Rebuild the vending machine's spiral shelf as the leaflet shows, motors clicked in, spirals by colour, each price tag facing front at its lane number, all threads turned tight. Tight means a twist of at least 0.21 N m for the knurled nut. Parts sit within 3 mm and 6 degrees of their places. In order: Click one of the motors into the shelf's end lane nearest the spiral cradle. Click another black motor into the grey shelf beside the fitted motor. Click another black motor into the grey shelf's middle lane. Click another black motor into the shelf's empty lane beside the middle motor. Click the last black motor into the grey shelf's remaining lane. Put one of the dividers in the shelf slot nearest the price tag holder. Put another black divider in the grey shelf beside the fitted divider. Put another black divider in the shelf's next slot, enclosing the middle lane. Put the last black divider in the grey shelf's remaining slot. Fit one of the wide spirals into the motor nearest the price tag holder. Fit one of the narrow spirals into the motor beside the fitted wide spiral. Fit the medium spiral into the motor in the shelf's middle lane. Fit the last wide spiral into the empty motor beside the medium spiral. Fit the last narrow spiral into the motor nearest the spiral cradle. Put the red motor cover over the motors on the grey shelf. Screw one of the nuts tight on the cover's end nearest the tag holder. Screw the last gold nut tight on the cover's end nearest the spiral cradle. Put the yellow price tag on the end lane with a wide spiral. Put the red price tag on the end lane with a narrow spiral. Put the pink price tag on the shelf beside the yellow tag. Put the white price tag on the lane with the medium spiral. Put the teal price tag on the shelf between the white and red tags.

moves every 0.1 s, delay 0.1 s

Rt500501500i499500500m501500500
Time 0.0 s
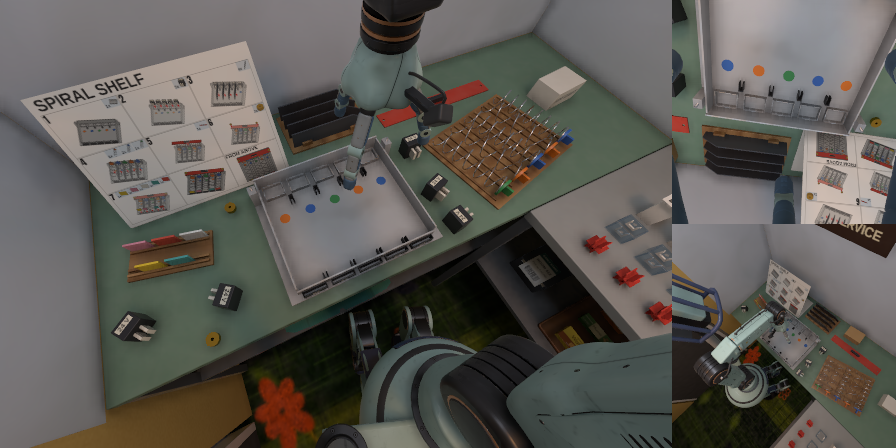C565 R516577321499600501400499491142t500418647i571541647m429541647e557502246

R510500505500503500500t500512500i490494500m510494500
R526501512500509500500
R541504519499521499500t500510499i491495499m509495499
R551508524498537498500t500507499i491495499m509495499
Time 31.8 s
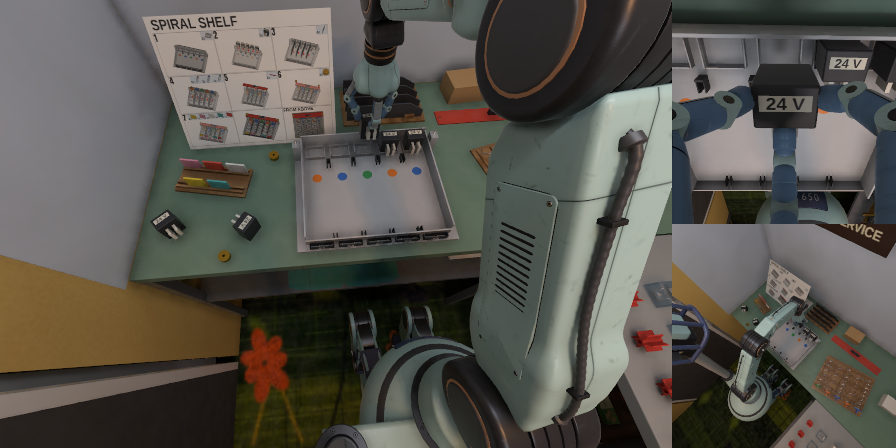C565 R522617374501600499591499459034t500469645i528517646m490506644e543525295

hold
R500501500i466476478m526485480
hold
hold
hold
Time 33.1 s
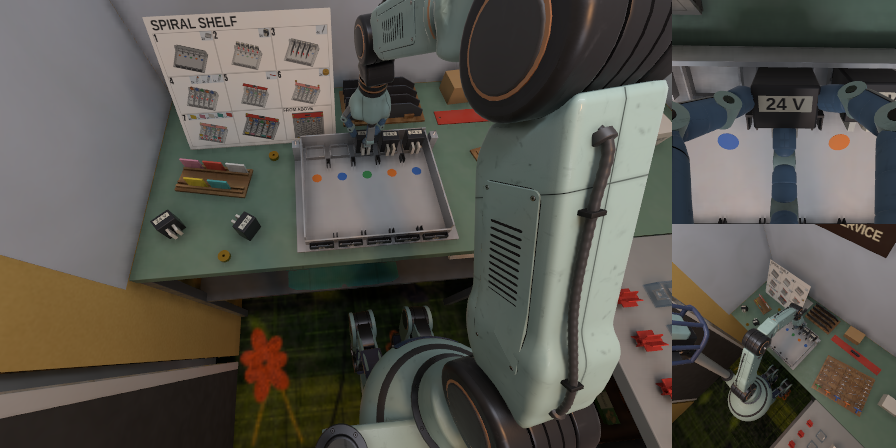C565 R521632374500600506591502460034t500469645i528517646m490506644e541527297

R500512500i467475478m525485481
R500513500
R500513500i465479479m528483476
R500512500
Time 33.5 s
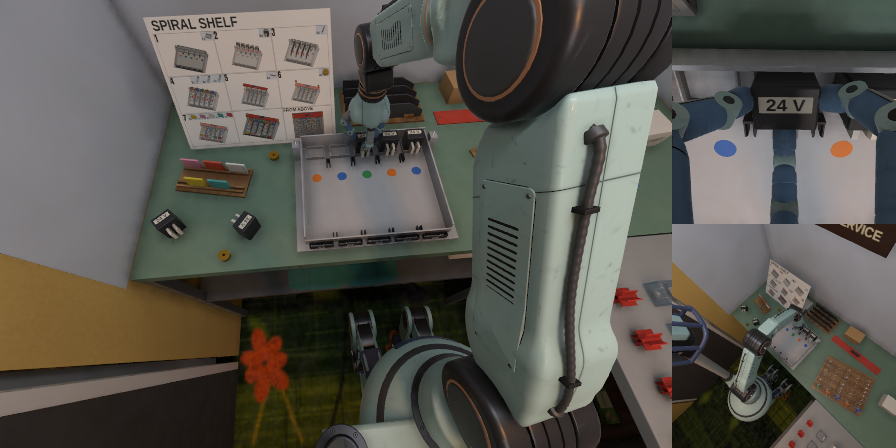C565 R521634375500600507591503460034t500470645i528517645m490506644e541528299

hold
hold
R500507501
R500503501
R500500501
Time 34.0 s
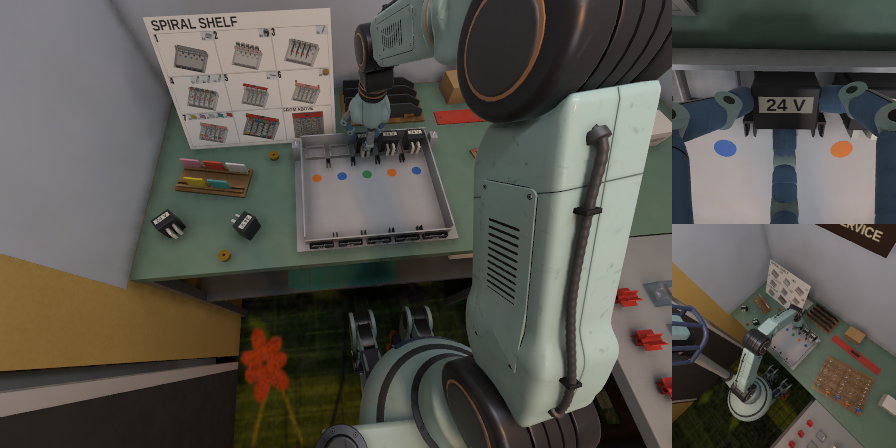C565 R521634375500600507592503460034t500470645i528517646m490506644e541528298

R500498500
R500498500
hold
hold
R500499500
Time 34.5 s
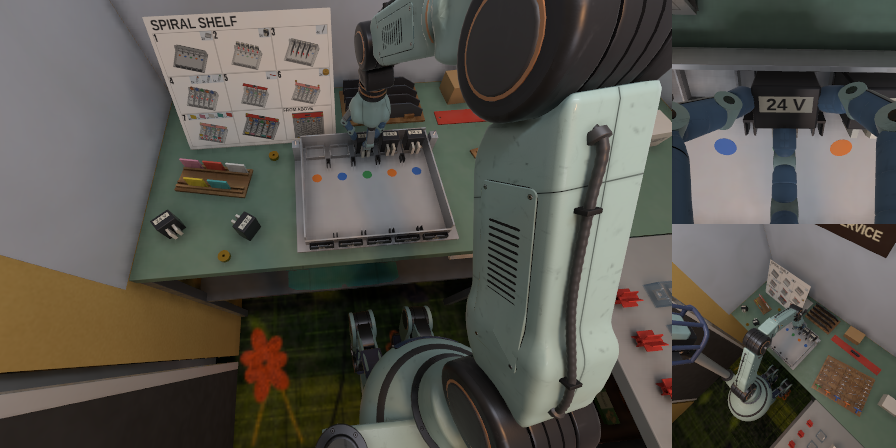C565 R521634374500600506592503460034t500469645i528518646m490506644e541528298

R500500500t500521492i473483487m523487483
Rt500507498i490494497m508495495
Rt500499500i501500500m499500500
Rt500498500i502501500m498501500
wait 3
Ri499499500
hold
hold
R500490501
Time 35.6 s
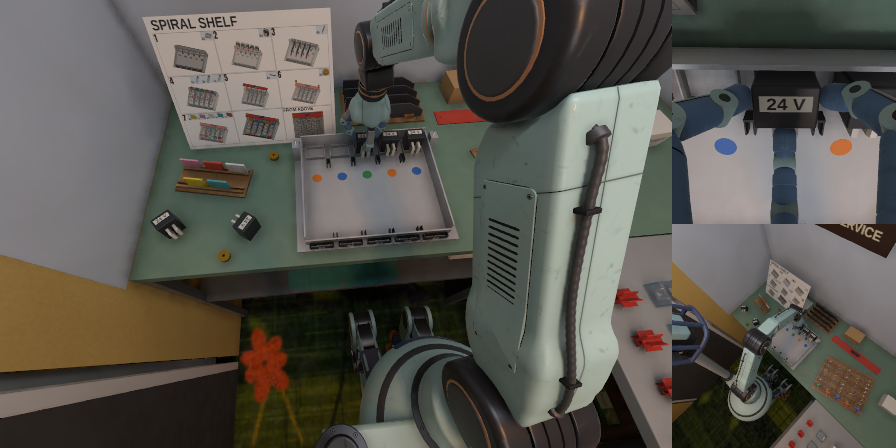C565 R521633374500600506591503460040t500467646i530519646m488508644e541528298

R498478499t500500499i499499499
R489469491500495500500
R477467482499488500500t500495500i504502500m485509501
R463475472499475500500t500493502i506503501m479512502
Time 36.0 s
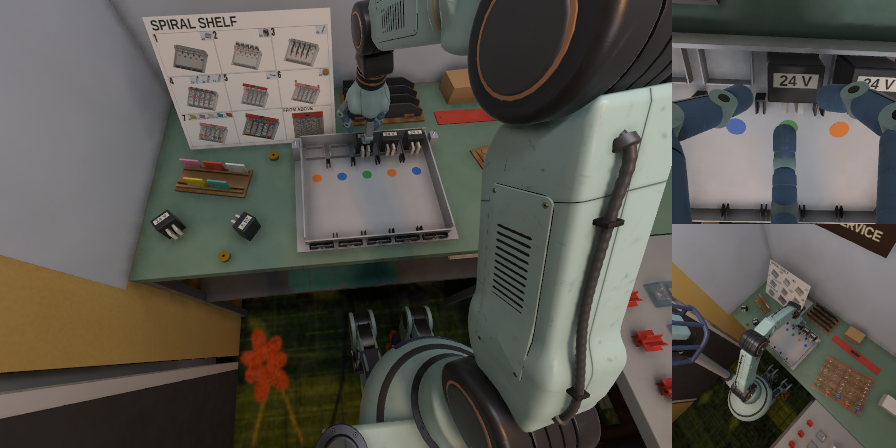C565 R518624372500600506593503465039t500467645i529518646m487508644e541524294

R454487464498464500500i505502501m480511502
R449494460498458500500
R448498459498456499500t500498500
R449500460498456499500i501500500
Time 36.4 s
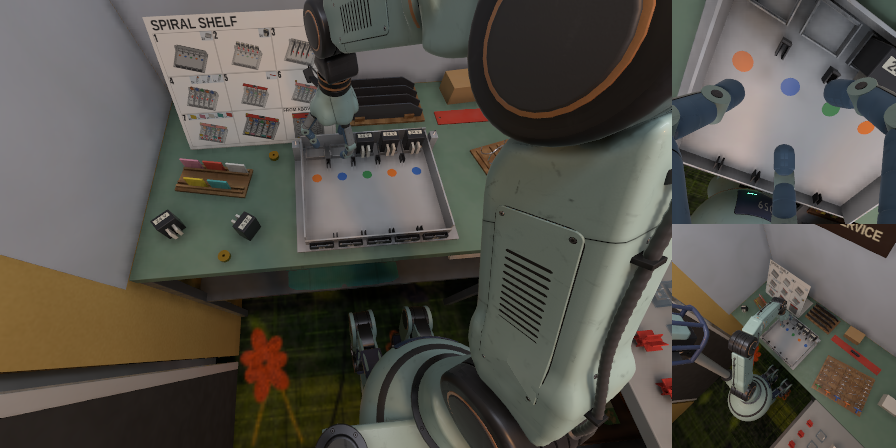C565 R498618356498600504598501518063t500460647i534520646m466520647e537519286

R449501460498456500500
R448501459498455500500
R448500459499455500500
R448501459499456500500
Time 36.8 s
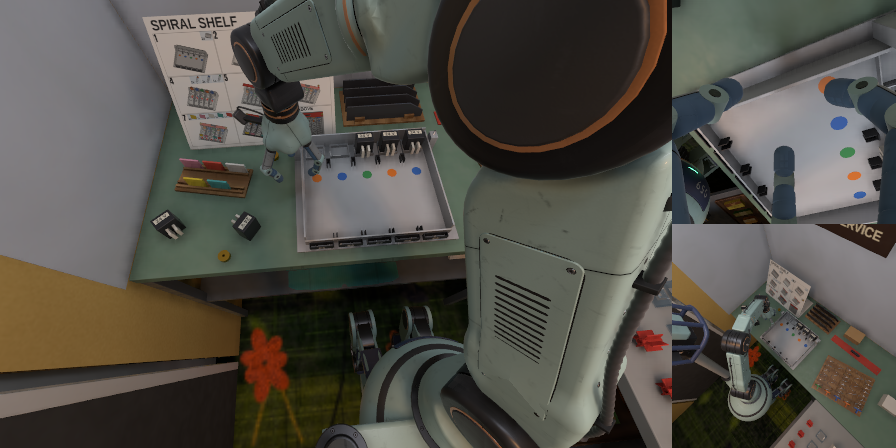C565 R476618338499600501566500575065t500459646i535520646m465520647e530517280

R449503460499457499500
R451507463499463499500
R455513465499470500500
R471519477500482500500
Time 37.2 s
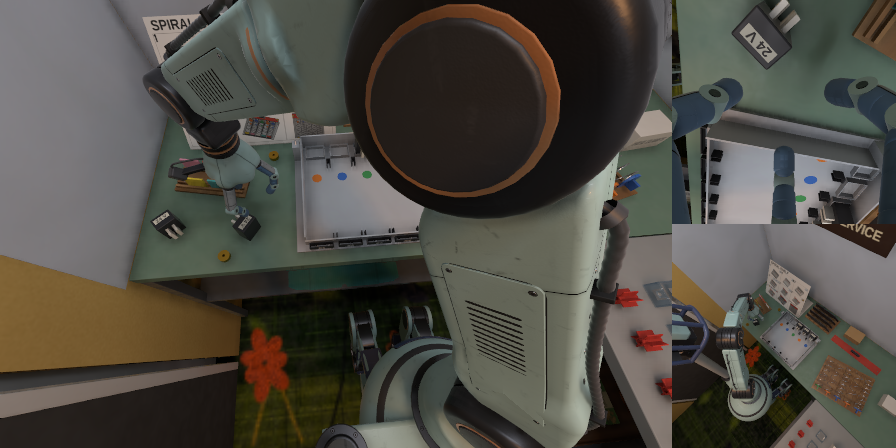C565 R454620321500600500513500599065t500459646i535520646m465520647e520519277

R486522489500493501500
R496515496499499501500
hold
R500501500
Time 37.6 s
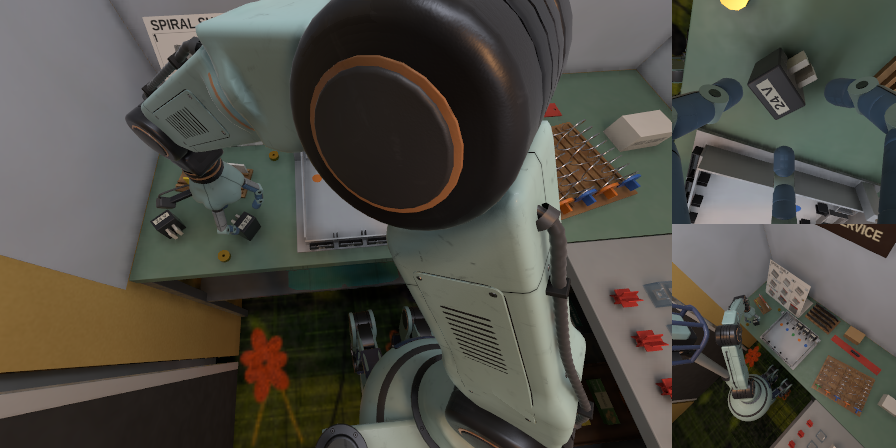C565 R448627316500600500502500600065t500459646i535520646m465520647e514523277

hold
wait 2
R500509499500498500500
R498518498500497500500
R498520498
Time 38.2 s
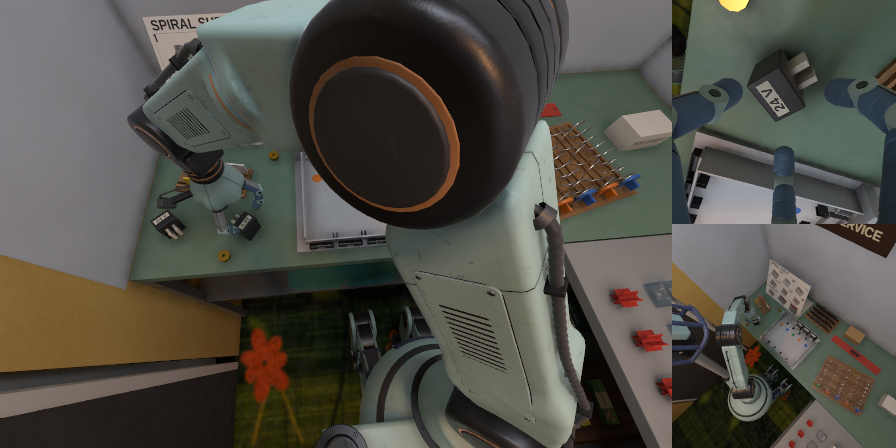C565 R448629316500600500501500600065t500459646i535520646m465520647e513523278

R499517499
R500510500
hold
R501500500
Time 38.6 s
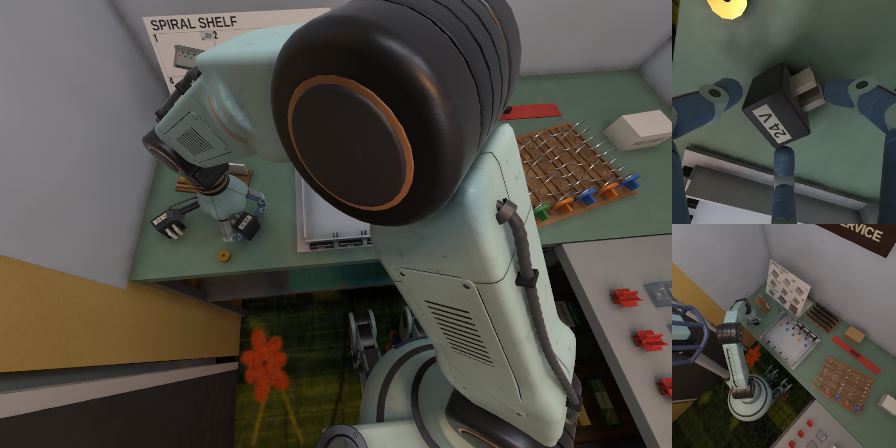C565 R448636316500600500499500600065t500459646i535520646m465520647e511526279

Rt500505500i496498500m504497500
R500500500
Rt500505500i496498500m504497500
Rt500505500i496497500m505498500
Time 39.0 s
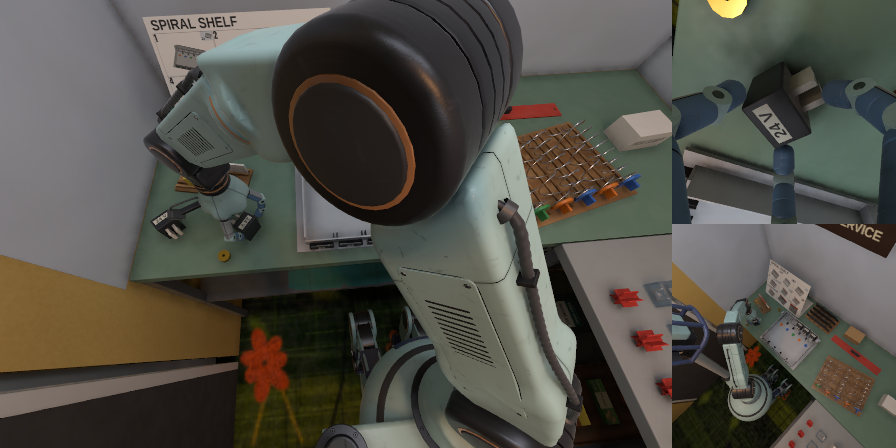C565 R448636316500600500499500600059t500462646i533519647m468518647e511526279

Rt500505500i496497500m505498500
Rt500502500i496498500m501500500
Rt500499500i496498500
Ri496498500
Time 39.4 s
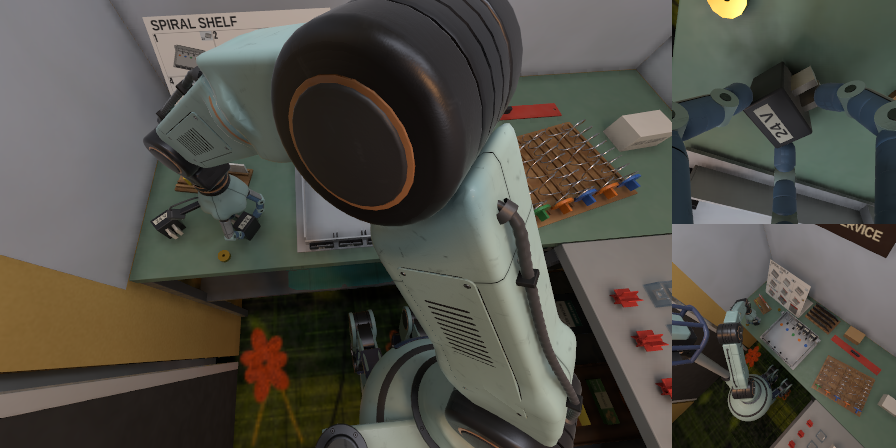C565 R448636316500600500499500600051t500466647i528516646m471518647e511526279

Ri496498500
Ri496498500
Ri496498500
Ri496498500
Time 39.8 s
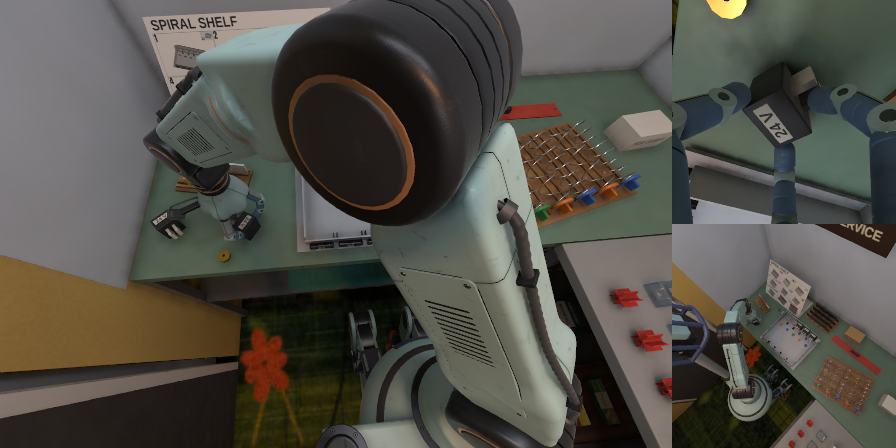C565 R448636316500600500499500600049t500465647i524514646m470518647e511526279

Ri496497500
Ri496497500
Ri496497500
Ri496498500
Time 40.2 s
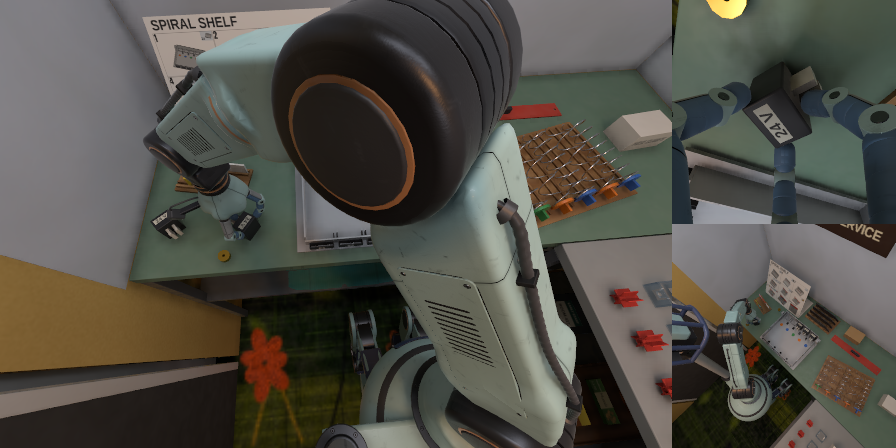C565 R448636316500600500499500600045t500465647i519511647m470518647e511526279

Ri496498500
Rt500501500i499500500
Rt500512497i487492493m515491495
Rt500523491i474485482m529483486
Rt500530486i467481472m537478477
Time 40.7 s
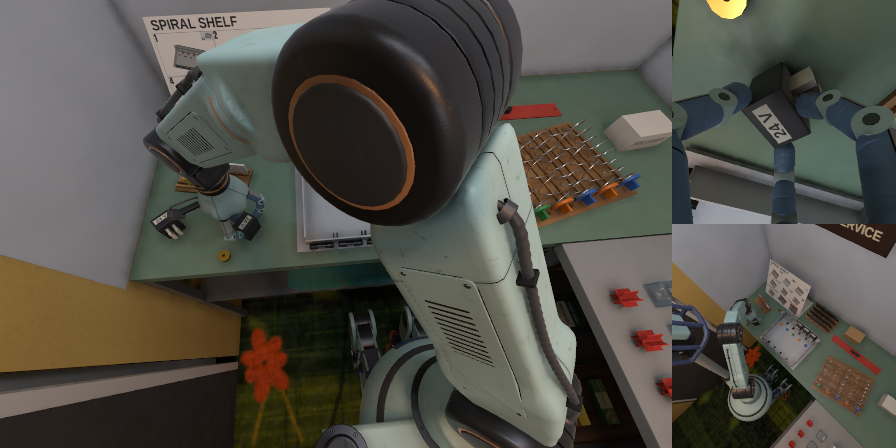C565 R448636316500600500499500600041t500466647i515509646m471517647e511526279

Ri468482474m535479478
Ri469483475
Ri470483476
Rm534478478
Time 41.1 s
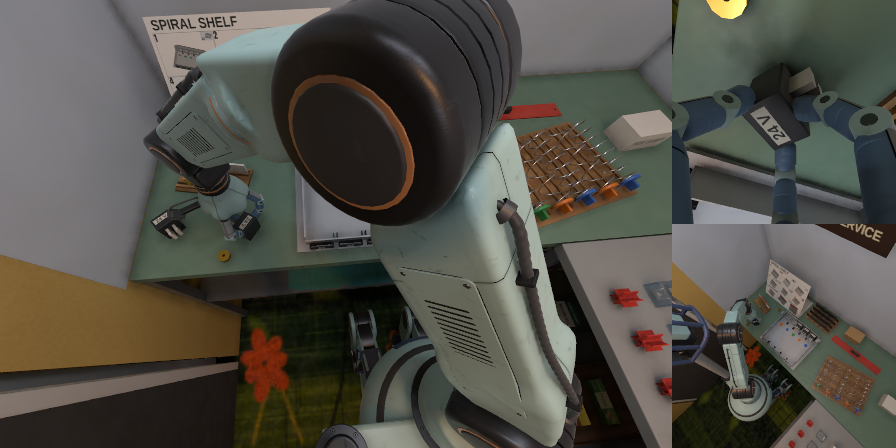C565 R448636316500600500499500600036t500469645i513508645m473517646e511526279

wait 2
R500488500500499500500
R502474502500496500500
R509463509500487500500
R518458518500475500500
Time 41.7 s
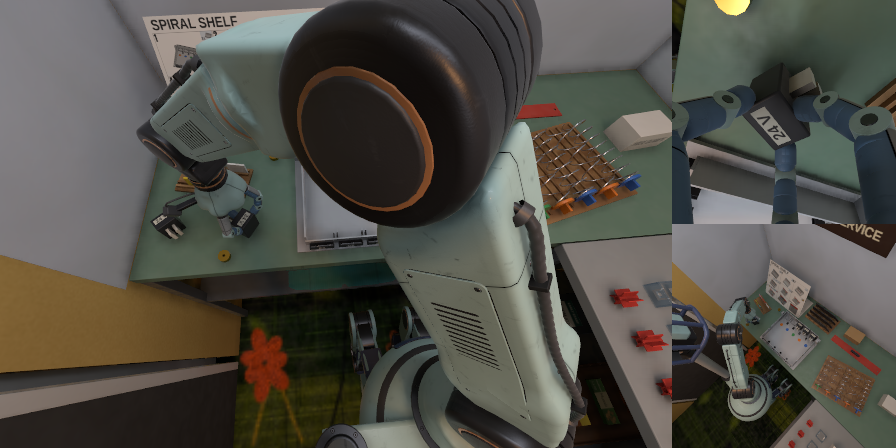C565 R448630316500600500497500600036t500469645i513508645m473517646e513524278

R527462528500464500500
R534472534500458500500
R538481539499455500500
R539487540499454499500
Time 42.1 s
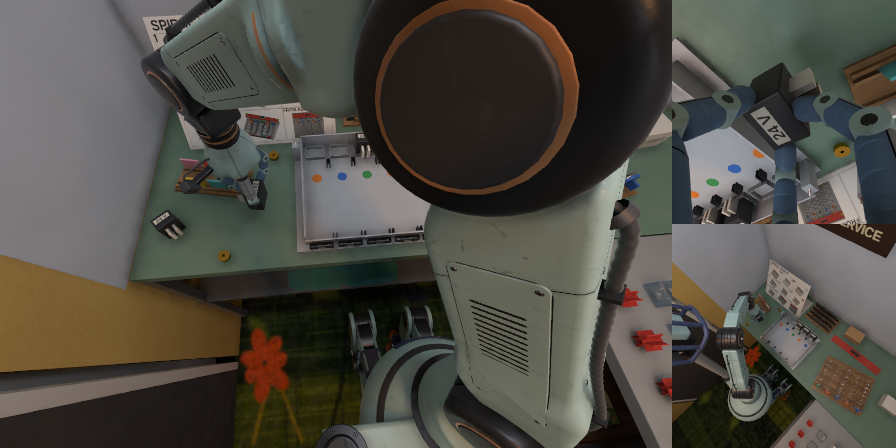C565 R459615327499600500450499586036t500469645i513508645m473517646e522519277

R540492541500454499500
R541495541500454500500i470484477m533477478
R542498542500454500500
R541500542501454500500
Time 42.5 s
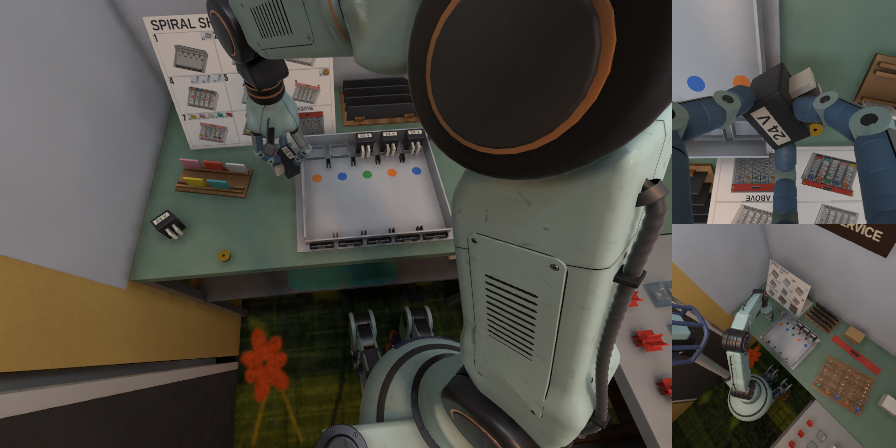C565 R476611345499600499406500535036t500469645i513508645m473517646e529519282

R540501541501453500500
R540503541500455500500
R540510540500462499500
R535517535501471499500
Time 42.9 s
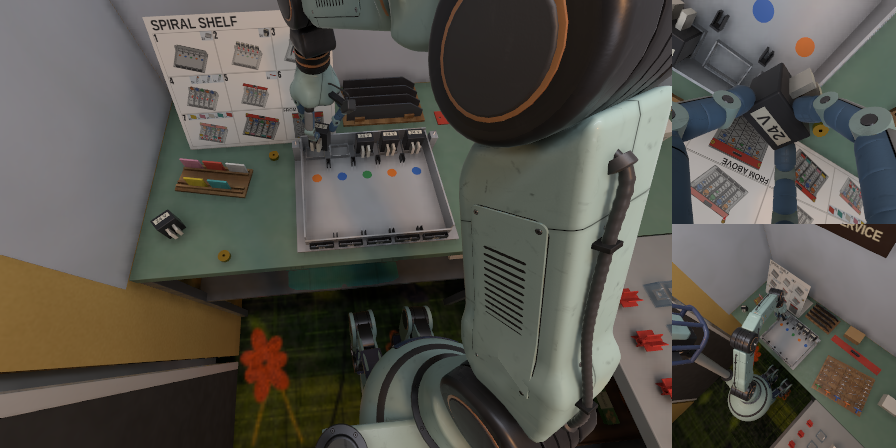C565 R494611363499600499405499468036t500469645i513508645m473517646e533523290

R521521522501483500500
R508522509
R502514501
R500505499
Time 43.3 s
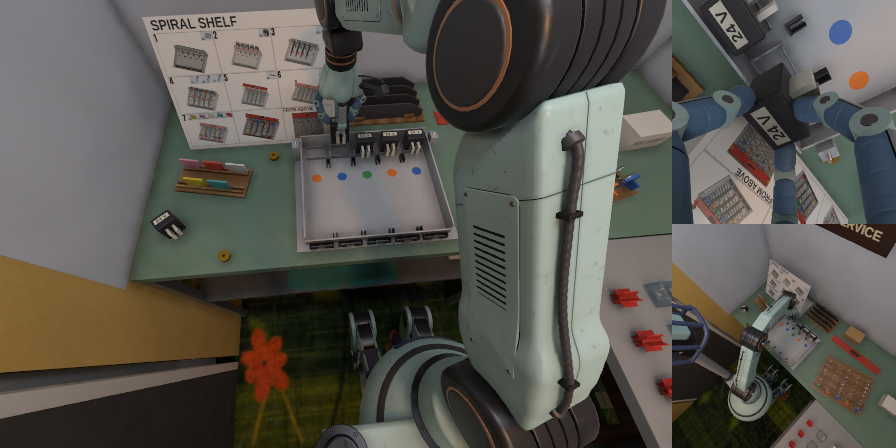C565 R504620373500600499418499443036t500469645i513508645m473517646e535529297

hold
hold
R499507500503500501500
R499514500506500501500
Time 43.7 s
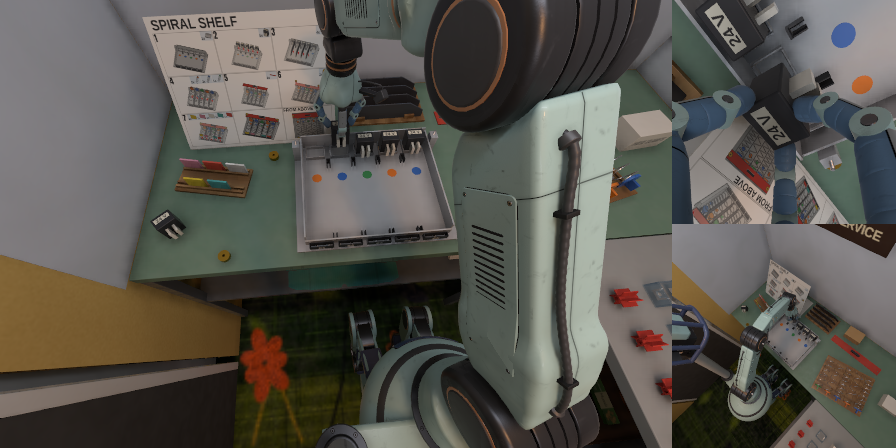C565 R505621373500600501418500443036t500469645i513508645m473517646e535528297

R499517500505501501500
R499518500
R500517501
R501515500i471484478m534476477
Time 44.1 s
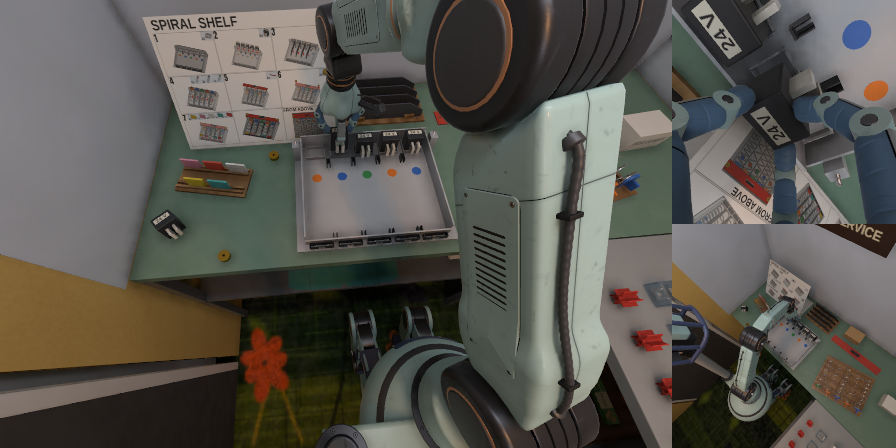C565 R504628374499600506417502444036t500469645i513508645m473517646e535529297

R500512500
R500512499
R500512500
R500513500
